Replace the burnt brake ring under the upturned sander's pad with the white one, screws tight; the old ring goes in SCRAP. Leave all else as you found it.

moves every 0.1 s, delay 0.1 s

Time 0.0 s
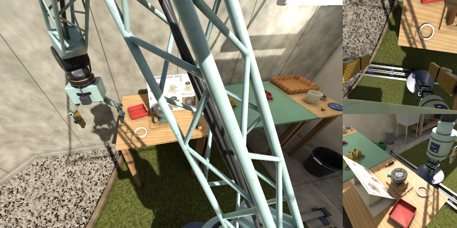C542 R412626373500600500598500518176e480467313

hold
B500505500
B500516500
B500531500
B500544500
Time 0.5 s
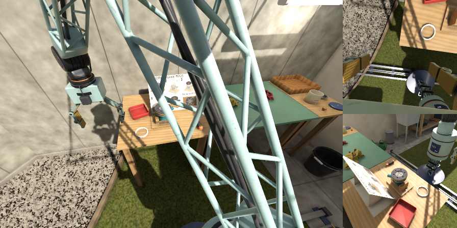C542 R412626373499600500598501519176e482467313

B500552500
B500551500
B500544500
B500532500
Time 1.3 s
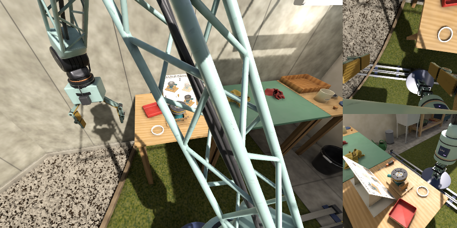C542 R412626373501600500598499518176e480467313

hold
hold
R507500502497503500460
R516500505493506499460
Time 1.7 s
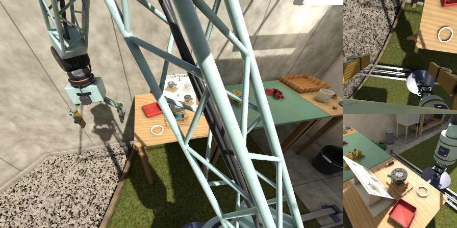C542 R412626373500600500598500518176e480467313

R529501511486510499460
R540501514480515500460
R546502517477518501460
R548503516477518502460
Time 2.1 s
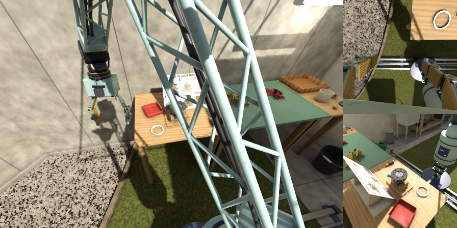C542 R425626378499598480600501501135e485469323

R547505516477518503460
R547506516478519504460
R545506516479519505460
R544506515480518505465
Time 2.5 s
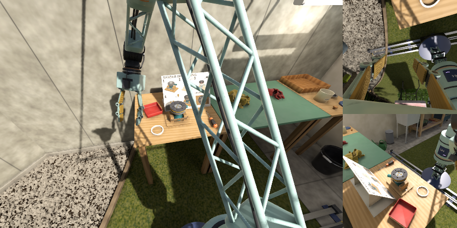C542 R445628384484587453596503473082e498476343

R544507516481518506500
R544509515482519508500
R544509515484520509500
R544509515485521509500
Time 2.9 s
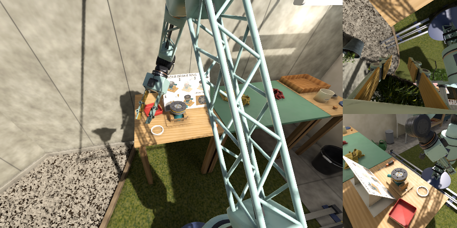C542 R463631391461570440585502447054e515485361

R545510516485522509500
R545511517487522510500
R545512517488523511500
R545512516490524511500
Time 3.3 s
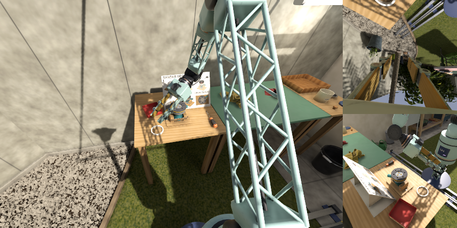C542 R482636398433551445563500423054e539495375

R547514517491526511500
R547514517492527510500
R548516518493528510500
R549517518495529509500
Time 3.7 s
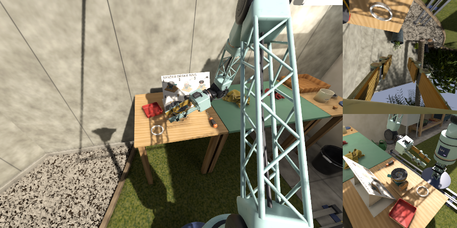C542 R502641405410532471530496405054e567505382

R550517518496529508500
R548517517497529507500
R546518517498529505500
R546519517498530504500
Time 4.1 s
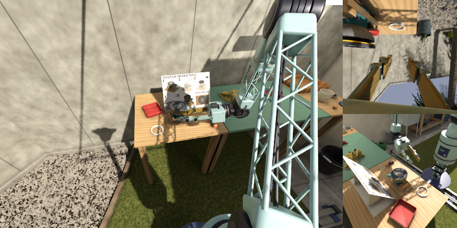C542 R523649413402519510488491401054e594516383

R546519517499530503500
R546520518499530501500
R546520517499530500500
R546520518499530498500
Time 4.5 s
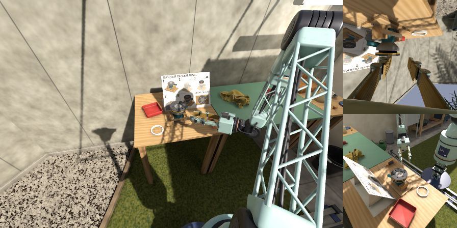C542 R542657420415515550448488415054e614525380

R546522518500530497500
R546522518499531495500
R547523518499531494500
R545521517498530493500
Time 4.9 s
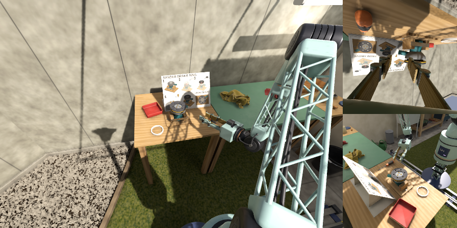C542 R563666427444519581417491444054e623534381

R544522516498530492500
R535517513498525493500
R523512509498518494500
R512506506499512497500
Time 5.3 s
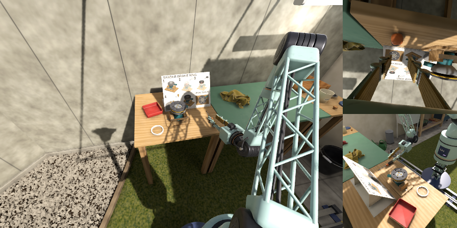C542 R580675432476525594403498476054e618541387

R503502504
R499500503500503499500
hold
hold
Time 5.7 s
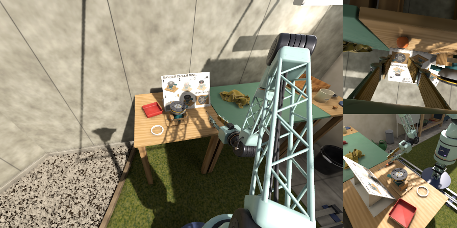C542 R582676434484526595401500483054e614543390

R499499500
hold
hold
R500499501
hold
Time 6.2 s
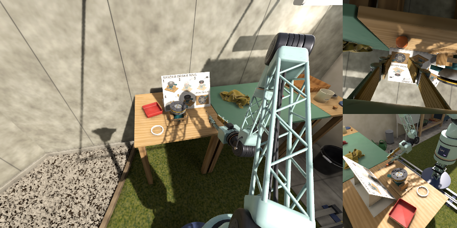C542 R582676434484526595401500484054e612543390

hold
R500501500
R500505500
R501510500
